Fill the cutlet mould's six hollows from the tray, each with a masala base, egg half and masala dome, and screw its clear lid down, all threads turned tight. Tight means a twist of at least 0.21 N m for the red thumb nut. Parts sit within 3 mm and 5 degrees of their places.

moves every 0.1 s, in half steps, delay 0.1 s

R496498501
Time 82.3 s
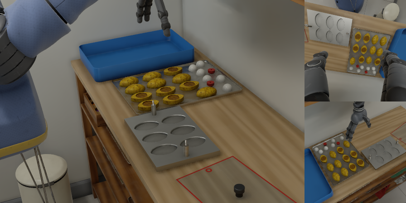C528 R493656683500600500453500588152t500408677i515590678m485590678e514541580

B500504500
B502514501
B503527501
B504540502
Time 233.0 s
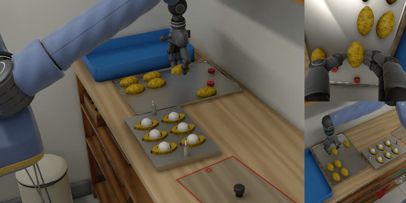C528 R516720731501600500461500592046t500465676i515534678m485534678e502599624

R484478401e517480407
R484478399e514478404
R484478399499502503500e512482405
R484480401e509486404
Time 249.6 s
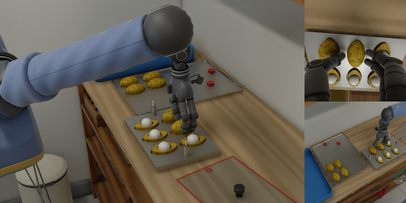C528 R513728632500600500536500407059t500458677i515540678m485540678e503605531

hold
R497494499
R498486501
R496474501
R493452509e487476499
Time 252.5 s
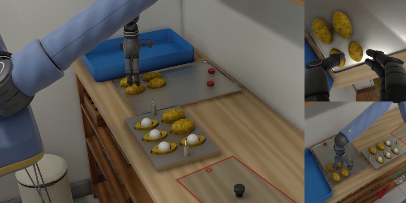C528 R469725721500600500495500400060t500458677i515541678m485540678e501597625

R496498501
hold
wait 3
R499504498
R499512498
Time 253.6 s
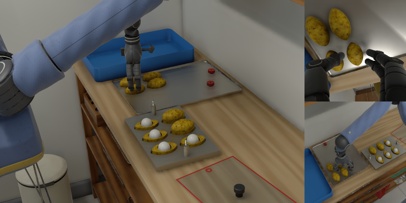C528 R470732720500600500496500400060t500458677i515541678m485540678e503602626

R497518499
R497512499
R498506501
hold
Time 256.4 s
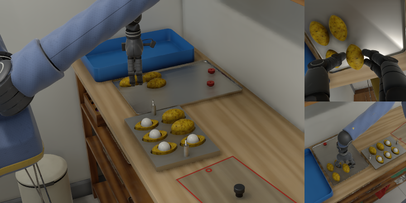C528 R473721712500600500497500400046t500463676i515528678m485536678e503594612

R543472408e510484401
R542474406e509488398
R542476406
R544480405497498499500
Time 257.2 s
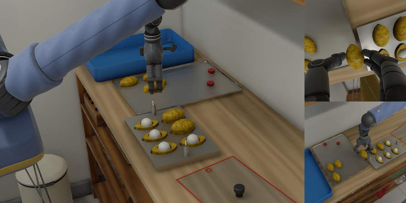C528 R494713671500600501500501400046t500463676i515528678m485536678e504591564

R545496402e492518398
R546496404499498498500e487520402
R545498402e484524401
R543498403497498499500e481526404
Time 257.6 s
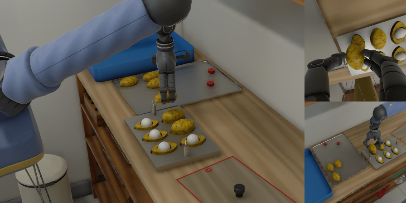C528 R503712652500600501501501400046t500463676i515527678m485536678e502594547

R545496402e478528407
R546498404497498499500e477530410
R545502407e477534415
R540512411497498499500e479538425
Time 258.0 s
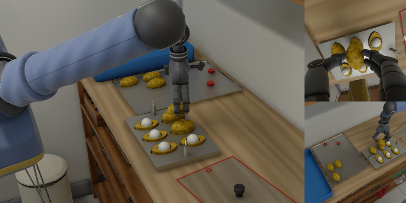C528 R515713627499600501503501400046t500463676i515527678m485536678e496602521

R533522427e485538439
R523530450e493532462
R514528471
R506516489
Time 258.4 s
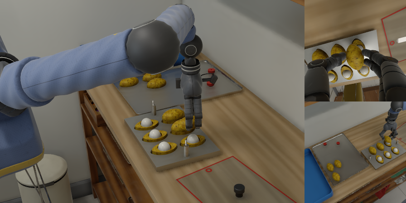C528 R522719613499600500504501400046t500463676i515527678m485536678e494609511

R499506496
R497502499
hold
hold
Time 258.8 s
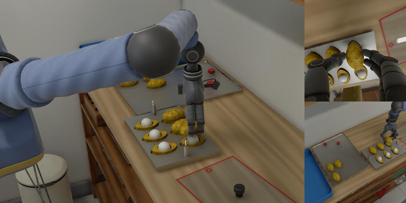C528 R522721612500600500504500400046t500463676i515527678m485536678e494610511

hold
hold
R498506501
R500516500
R501522502500498500500
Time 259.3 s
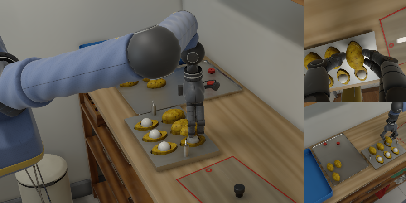C528 R523723612500600500504500400046t500463676i515527678m485536678e495611511

R499524503
R496520501
R496514500
R496506500
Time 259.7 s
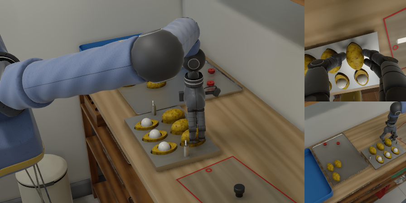C528 R523728612500600500505500400046t500463676i515527678m485536678e496612512

hold
hold
Rt500504499i500497499m500497500
Rt500501500i500499500m500499500
R498498501t500499500i500501500m500501500
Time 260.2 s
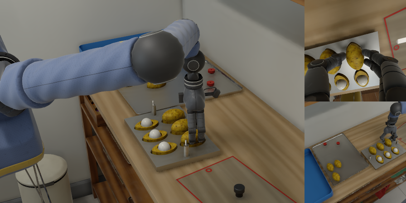C528 R523728612500600500505500400047t500463676i515528678m485536678e496613511

Rt500498500i500502500m500502500
Rt500496500i500504500m500504500
Rt500494500i500508500m500506500
Rt500496500i500512500m500504500
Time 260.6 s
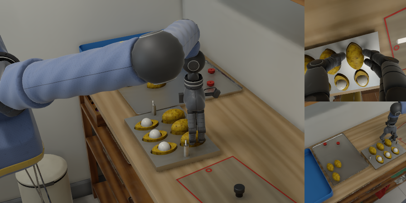C528 R523728612500600500505500400054t500459677i515531678m485540678e496613511

Rm500502500
hold
hold
R498494501
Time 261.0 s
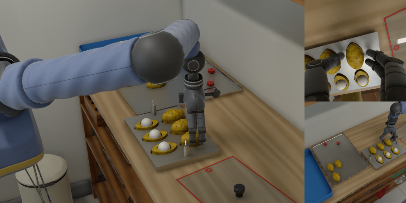C528 R523728612500600500505500400061t500457677i515541678m485541678e496613511

R498486501
R497474503e494490496
R495454509e491478499
R492436518e492470507
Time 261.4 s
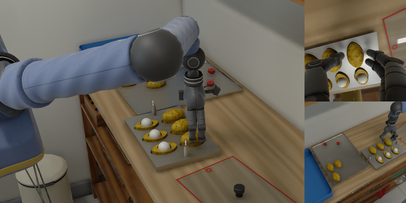C528 R523723613500600500504500400061t500457677i515541678m485541678e495610512

R486438540500494500500e500466526
R481450561500488500500e510466546
R475472583500484500500e521466569
R471490600500482500500e528468588
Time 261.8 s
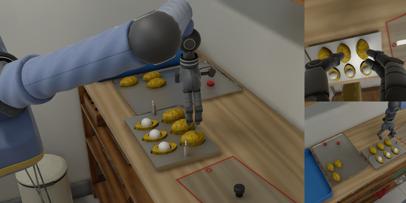C528 R519713625500600500512500401061t500457677i515541678m485541678e497601522

R469496607500480500500e529474596
R469496607500478500500e527480595
R469496607502478499500e523482596
R467498606502480499500e521486595
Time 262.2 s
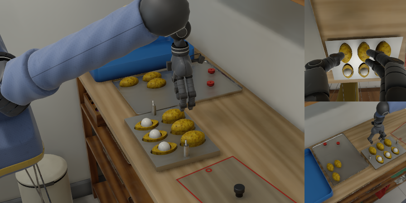C528 R513713648500600499528499404062t500457676i515541678m485541678e502595545

R467496606503480501500e517488597
R469498607503480501500e515490597
R468498605502478499500e511492599
R468498605502478499500e507496598
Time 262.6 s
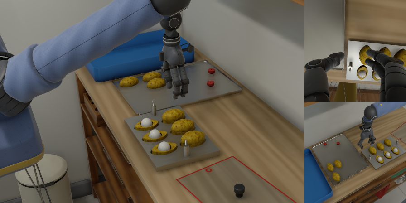C528 R506713672500600499543499410062t500457676i515541678m485541678e505591569

R467500608502480499500e504500602
R468504605502480499500e501502601
R468512605502480499500e499508601
R470516604502480499500e497512602
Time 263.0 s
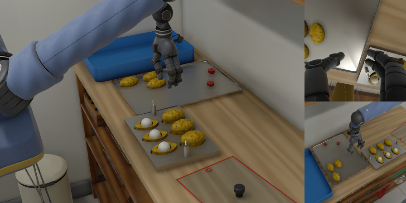C528 R500714692500600499555499416062t500457677i515541678m485541678e504590587

R470518602502480499500e493514602
R470520602502480499500e490518601
R470522598502482499500e486520596
R471522591502484499500
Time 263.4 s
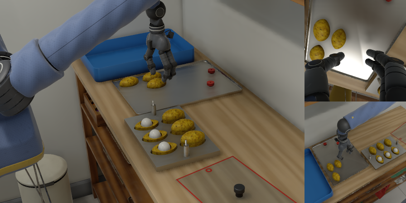C528 R493720717500600499568499427062t500457677i515541678m485541678e501593616

R478520569502488499500
R484518547502492499500
R491514525
R494508513
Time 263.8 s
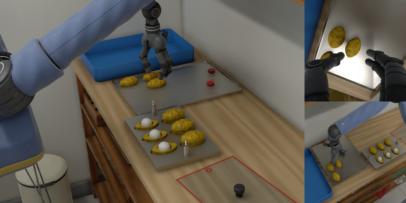C528 R490724729500600500573500431062t500457676i515541678m485541678e499596627

hold
hold
R498498501
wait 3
R496504501500498500500
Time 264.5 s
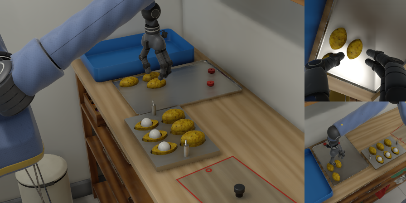C528 R490725730500600500573500431062t500457676i515541678m485541678e499597628

R496514501
R497526503
R497534503500498500500
R496534501
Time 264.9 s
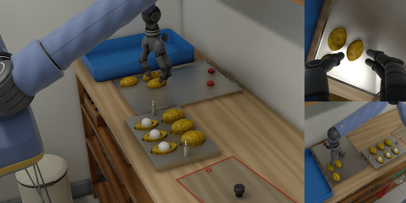C528 R490730730500600500574500432062t500457676i515541678m485541678e500600629

R497526499
R497518499
R496512501
R496506501
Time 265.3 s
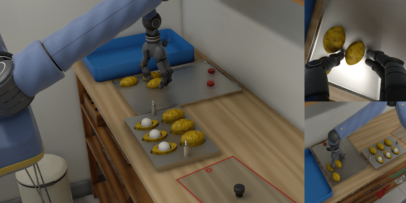C528 R490735730500600500574500433062t500457676i515541678m485541678e501603630

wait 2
Rt500504500i500496500m500496500
R498498501t500505500
Rt500505500i500495500m500496500
Rt500501500i500495500m500496500
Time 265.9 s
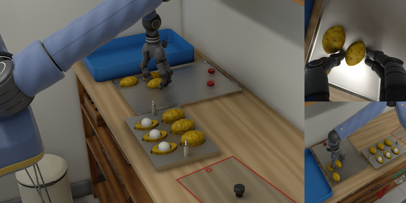C528 R490736730500600500574500432056t500460677i515539678m485539678e501603630

Rt500499500i500501500m500496500
Ri500501500m500496500
Rm500496500
Rm500496500
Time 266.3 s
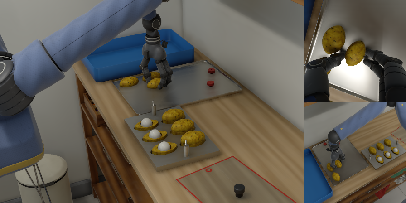C528 R490736730500600500574500433055t500460677i515539678m485535678e501603630

Rm500496500
Rm500496500
Rm500496500
Rm500496500
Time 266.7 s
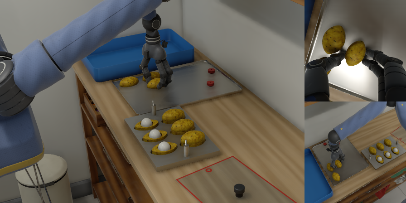C528 R490736730500600500574500433053t500460677i515539678m485530678e501603630

Rm500496500
Rt500501500m500501500
Rt500504500i500497500m500499500
Rt500506499i500496500m500498500
Rm500497499
R498490501t500505499i500496499m500495499
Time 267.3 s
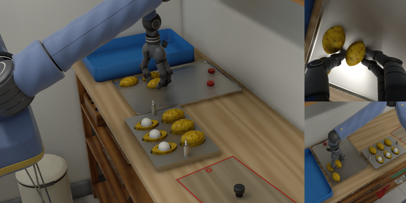C528 R490736730500600500574500432050t500461677i515538678m485529678e501603630

R497476499t500505499
R496456495i500496499
R496442489t500504500i500497500e489464483
R495438470m500496499
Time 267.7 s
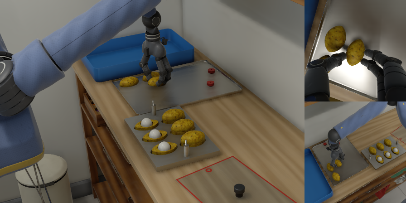C528 R490729729500600500574500433044t500464676i515534677m485527678e500598627

R491444450498502501500t500504500i500498500m500497500
R490458426t500503499i500497500m500497500
R489472407500502500500t500502500i500498500m500500501
R488478406500502500500t500503501i500496501m500497501
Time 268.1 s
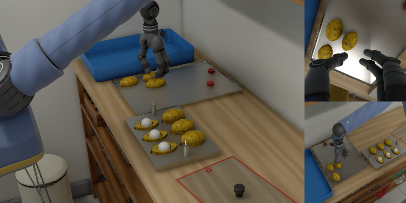C528 R488719716500600500573500432036t500468676i515532677m485523677e501591611

R491488444t500503501m500497501
Rt500504501i500496501m500496501
Rt500505500i500495500m500495500
Rt500505500i500494500m500495500
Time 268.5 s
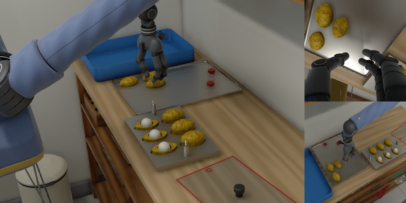C528 R487717706500600501573500431030t500472677i515528678m485520678e502590605

R497496499t500505500i500494500m500494500
R497496499t500505500i500495500m500495500
Rt500505500i500494500m500494500
Rt500505500i500494500m500494500
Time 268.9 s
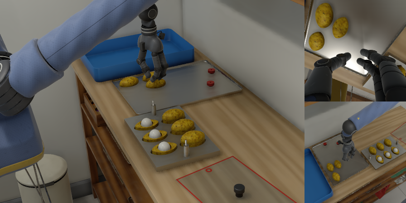C528 R487717706500600500573500431017t500478677i515522678m485514678e502590605

Rt500505500i500494500m500494500
Rt500505500i500494500
Rt500505500i500494500
Rt500505500i500494500
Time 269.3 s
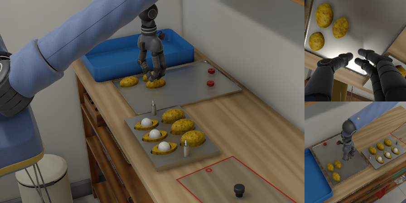C528 R487717706500600500573500431006t500483677i515516678m485508678e502590605

R497498503500502500500t500496500i500503500m500510500
R500500511500506500500t500486500i500513500m500519500
R500500522500512500500t500478500i500521500m500519500
R501502536500522500500t500478500i500522500m500522500
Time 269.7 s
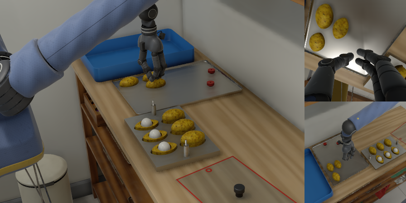C528 R487717708500600500570500429018t500478677i515519678m485518678e502591607

R503502546500530500500i500516500m500517500
R505504552500534500500
R504506554500534500500
R504512552500534500500
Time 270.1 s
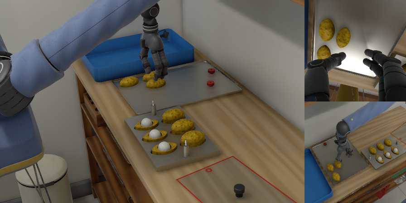C528 R489718718499600500552500415054t500460677i515537679m485537678e502595617

R505518550501532497500
R505522545501526497500
R501522536502518499500
R499516520502510499500
